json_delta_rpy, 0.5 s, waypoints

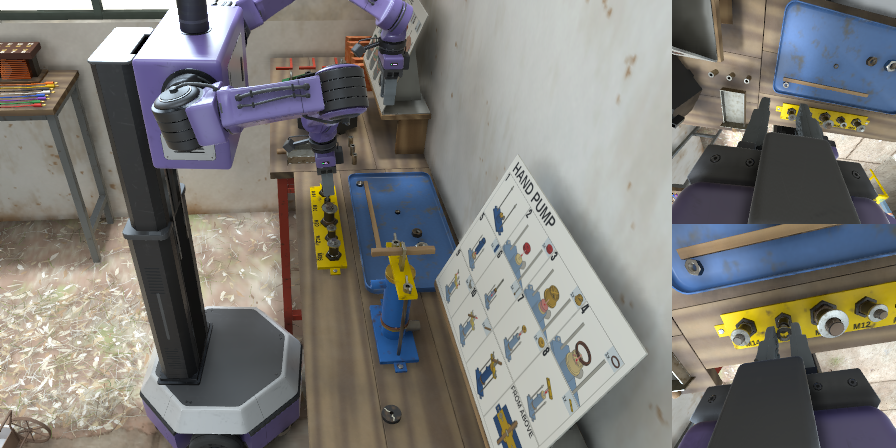R 335 45 75, 11 1 -99, 9 -100 0, 19. L 486 187 270, 0 0 -100, 9 -100 0, 36. Base. Camera 339 -1198 931, 1 79 -62, 100 0 2

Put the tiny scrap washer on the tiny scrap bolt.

{"right": {"position": {"x": -2.7, "y": 1.6, "z": -7.1}, "rotation": {"roll": 0.3, "pitch": 0.1, "yaw": 0.0}, "grip": 0.14}, "left": {"position": {"x": 0.3, "y": -0.5, "z": -0.2}, "rotation": {"roll": 0.1, "pitch": 0.0, "yaw": -0.1}}, "base": {"forward": 0.1, "left": 0.0, "turn_left": 0.0}}
